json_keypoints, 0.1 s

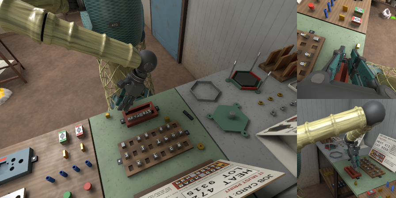R 615 -35 970, 11 -55 -83, -98 -18 -1, 19. Base. Camera 1083 15 1529, -64 9 -76, 22 97 -6
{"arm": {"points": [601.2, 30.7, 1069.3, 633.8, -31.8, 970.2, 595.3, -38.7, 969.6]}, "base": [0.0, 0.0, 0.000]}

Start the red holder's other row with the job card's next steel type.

{"arm": {"points": [584.6, 33.1, 1042.0, 610.6, -30.5, 942.7, 582.7, -35.4, 942.5]}}
